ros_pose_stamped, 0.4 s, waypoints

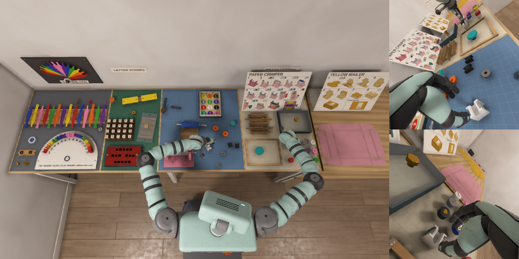R 537 -533 79, -1 0 -100, 3 -100 0, 37, tips 12 15 105, 20 65 106, 6 64 106. L 523 4 102, -1 0 -100, -54 84 0, 37, tips 13 -14 104, 20 -64 105, 6 -64 106. Base. Camera 111 99 1420, 37 0 -93, 0 -100 0
right_pose: {position: {x: 0.5374, y: -0.5335, z: 0.0794}, orientation: {x: -1.000, y: -0.014, z: 0.003, w: 0.002}}
right_gripper: {position: 0.0372}
right_thumb: {thumb_x: 0.0122, thumb_y: 0.0148, thumb_z: 0.1046}
right_index: {index_x: 0.0204, index_y: 0.0649, index_z: 0.1056}
right_middle: {middle_x: 0.0056, middle_y: 0.0642, middle_z: 0.1057}
left_pose: {position: {x: 0.5235, y: 0.0039, z: 0.1020}, orientation: {x: 0.279, y: -0.960, z: 0.001, w: 0.004}}
left_gripper: {position: 0.0373}
left_thumb: {thumb_x: 0.0129, thumb_y: -0.0144, thumb_z: 0.1043}
left_index: {index_x: 0.0200, index_y: -0.0644, index_z: 0.1052}
left_middle: {middle_x: 0.0055, middle_y: -0.0643, middle_z: 0.1055}
base: {forward: 0.0000, left: 0.0000, turn_left: 0.000}

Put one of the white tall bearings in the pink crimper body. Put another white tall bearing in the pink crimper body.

right_pose: {position: {x: 0.5373, y: -0.5333, z: 0.0796}, orientation: {x: -1.000, y: -0.014, z: 0.003, w: 0.002}}
right_gripper: {position: 0.0373}
right_thumb: {thumb_x: 0.0123, thumb_y: 0.0150, thumb_z: 0.1046}
right_index: {index_x: 0.0203, index_y: 0.0650, index_z: 0.1055}
right_middle: {middle_x: 0.0056, middle_y: 0.0638, middle_z: 0.1057}
left_pose: {position: {x: 0.5234, y: 0.0019, z: 0.0808}, orientation: {x: 0.234, y: -0.972, z: 0.002, w: -0.001}}
left_thumb: {thumb_x: 0.0130, thumb_y: -0.0146, thumb_z: 0.1043}
left_index: {index_x: 0.0199, index_y: -0.0643, index_z: 0.1059}
left_middle: {middle_x: 0.0057, middle_y: -0.0644, middle_z: 0.1057}
